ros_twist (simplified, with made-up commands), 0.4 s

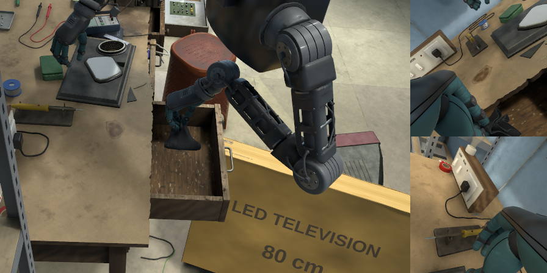R 415 -269 868, 0 0 -100, 94 34 0, 28, tips 15 25 124, 21 68 125, 4 68 126, -13 69 122. L 201 11 797, 0 0 -100, -90 43 0, 3, tips 13 -28 124, 22 -45 124, 4 -46 125, -13 -47 122. Base. Camera 797 975 1870, -42 -57 -70, -87 48 13

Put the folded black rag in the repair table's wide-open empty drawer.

right_twist: {linear: {x: 0.000, y: 0.000, z: 0.000}, angular: {x: 0.00, y: 0.00, z: 0.00}}
right_gripper: {position: 0.028}
right_thumb: {thumb_x: 0.000, thumb_y: 0.000, thumb_z: 0.000}
right_index: {index_x: 0.000, index_y: 0.000, index_z: 0.000}
right_middle: {middle_x: 0.000, middle_y: 0.000, middle_z: 0.000}
right_ring: {ring_x: 0.000, ring_y: 0.000, ring_z: 0.000}
left_twist: {linear: {x: -0.068, y: 0.037, z: -0.210}, angular: {x: 0.00, y: 0.00, z: 0.00}}
left_gripper: {position: 0.000}
left_thumb: {thumb_x: 0.000, thumb_y: 0.000, thumb_z: 0.000}
left_index: {index_x: 0.000, index_y: 0.000, index_z: 0.000}
left_middle: {middle_x: 0.000, middle_y: 0.000, middle_z: 0.000}
left_ring: {ring_x: 0.000, ring_y: 0.000, ring_z: 0.000}
cmd_vel: {linear: {x: 0.000, y: 0.000}, angular: {z: 0.000}}
